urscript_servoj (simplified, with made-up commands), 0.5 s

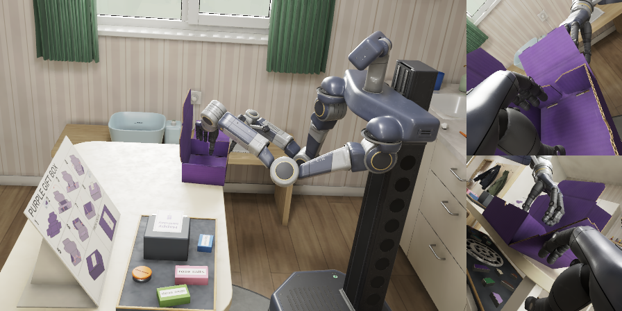R joints 75 25 -32 87 100 -91 -71, 437 -317 846, 51 58 -64, 42 48 77, 56, tips 15 11 124, 24 83 126, 6 82 125, -9 40 66, -21 39 60. L joints -11 76 -33 44 74 -84 -50, 535 -154 930, 0 -19 -98, 4 98 -19, 66, tips 15 -6 124, 21 -87 125, 4 -87 125, -13 -88 121, -26 -83 111. Torso joints 432. Base. Camera 864 1623 1747, -21 -88 -43, -98 20 7
right: servoj([1.3128, 0.4333, -0.5660, 1.5140, 1.7508, -1.5867, -1.2478])
right: rq_move(106)
right: set_thumb([0.015, 0.011, 0.124])
right: set_index([0.024, 0.083, 0.126])
right: set_middle([0.006, 0.082, 0.125])
right: set_ring([-0.009, 0.040, 0.066])
right: set_little([-0.021, 0.039, 0.060])
left: servoj([-0.1991, 1.3338, -0.5807, 0.7637, 1.2963, -1.4654, -0.8704])
left: rq_move(80)
left: set_thumb([0.015, -0.006, 0.124])
left: set_index([0.021, -0.087, 0.125])
left: set_middle([0.004, -0.087, 0.125])
left: set_ring([-0.013, -0.088, 0.121])
left: set_little([-0.026, -0.083, 0.111])
set_torso([0.432])
set_base([0.000, 0.000, 0.0000])

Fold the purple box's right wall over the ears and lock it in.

right: servoj([1.3132, 0.4335, -0.5659, 1.5123, 1.7508, -1.5874, -1.2495])
right: rq_move(105)
right: set_index([0.024, 0.083, 0.125])
left: servoj([-0.1224, 1.4034, -0.6306, 0.7625, 1.2007, -1.5810, -0.7636])
left: rq_move(96)
left: set_thumb([0.015, -0.009, 0.125])
left: set_index([0.021, -0.084, 0.125])
left: set_middle([0.004, -0.084, 0.125])
left: set_ring([-0.013, -0.085, 0.121])
left: set_little([-0.027, -0.087, 0.109])
set_base([0.000, 0.000, 0.0003])
